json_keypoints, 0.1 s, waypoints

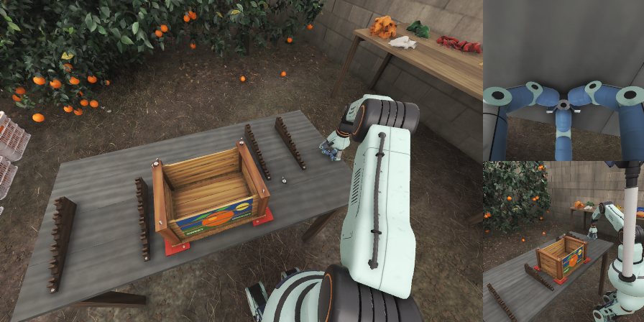R 475 -422 1, 0 0 -100, 97 -26 0, 13, tips 0 -14 133, 13 7 133, -13 8 133. Base. Head -18 52. Camera 44 186 721, 59 -20 -79, -32 -95 0
{"arm": {"points": [474.8, -421.2, 120.7, 458.7, -417.4, 0.7, 490.9, -426.0, 0.7], "thumb": [0.0, -13.8, 133.3], "index": [13.1, 6.8, 133.3], "middle": [-13.3, 7.8, 133.5]}, "base": [0.0, 0.0, 0.000], "head": [-0.322, 0.905]}

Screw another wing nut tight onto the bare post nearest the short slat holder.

{"arm": {"points": [474.1, -421.3, 121.1, 459.9, -417.5, 1.1, 488.9, -425.0, 1.2], "thumb": [0.0, -13.3, 131.8], "index": [9.5, 5.8, 131.3], "middle": [-9.3, 5.3, 131.5]}, "base": [-0.4, 0.3, 0.000], "head": [-0.307, 0.903]}
